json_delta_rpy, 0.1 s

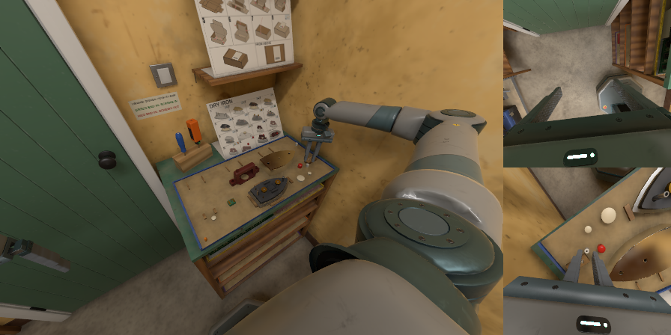R 479 -638 67, 0 0 -100, 68 73 0, 25. L 497 344 142, 0 0 -100, 0 -100 0, 128. Base. Head -34 44. Camera 122 -47 621, 59 -40 -70, -56 -83 0

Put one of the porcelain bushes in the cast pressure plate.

{"right": {"rotation": {"roll": -0.2, "pitch": 0.1, "yaw": -0.1}}}
